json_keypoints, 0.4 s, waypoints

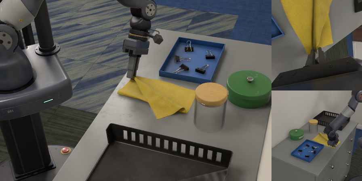R 161 382 23, 33 -38 -86, 55 -66 50, 14. Camera 1245 -46 846, -74 30 -61, 41 91 -4
{"arm": {"points": [122.0, 428.3, 126.9, 152.0, 393.3, 14.8, 170.6, 371.1, 31.8]}}

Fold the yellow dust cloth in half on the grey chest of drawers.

{"arm": {"points": [122.4, 431.5, 148.4, 149.6, 399.0, 34.4, 171.4, 372.9, 53.8]}}
